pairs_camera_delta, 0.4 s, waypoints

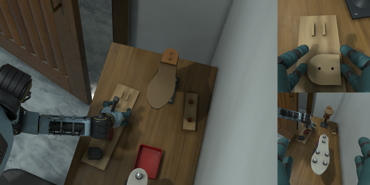R -101 438 1224, 22 -66 72, 96 2 -27, 112, tips 19 -66 131, 19 66 131, -19 66 131, -19 -66 131. L -78 72 1815, 26 -22 94, 90 40 -16, 51, tips 19 34 131, 19 -33 131, -19 -37 131, -19 37 131. Base. Camera 1706, 3 -43 -90

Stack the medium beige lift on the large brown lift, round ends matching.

R: position x=+0 y=+0 z=+0 | L: position x=+1 y=-2 z=-5 grip=+5 thumb thumb_x=+0 thumb_y=+2 thumb_z=+1 index index_x=+0 index_y=-4 index_z=+0 middle middle_x=+0 middle_y=+2 middle_z=+0 ring ring_x=+0 ring_y=+0 ring_z=+0 | base forward=+0 left=+0 turn_left=+0.0
